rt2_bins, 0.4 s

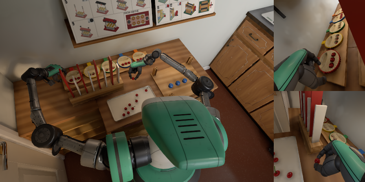R 557 19 85, -38 21 -90, 50 87 0, 5, tips 15 33 124, 16 62 125, 7 44 65, -10 41 58, -21 41 53. L 636 461 89, 13 -11 -99, -75 64 -17, 23, tips 15 -20 125, 15 -73 126, 6 -44 74, -10 -40 66, -21 -40 59. Base. Camera -6 211 923, 47 -20 -86, -24 -97 9

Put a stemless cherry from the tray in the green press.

0 166 152 131 127 128 72 255 128 128 128 128 128 128 128 128 128 128 128 128 128 128 127 146 121 125 157 102 95 192 128 128 128 128 128 128 128 128 128 128 128 128 128 128 128 128 128 128
